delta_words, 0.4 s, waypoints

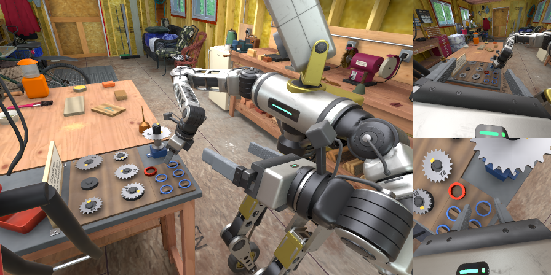R -121 501 700, -42 89 16, 35 0 94, 52. L 54 225 328, -65 7 76, 74 27 61, 110. Base. Camera 549, 1 51 86, 100 -2 0

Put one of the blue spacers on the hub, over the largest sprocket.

R down 3 near 1 tipaway 0 L left 1 B499500500
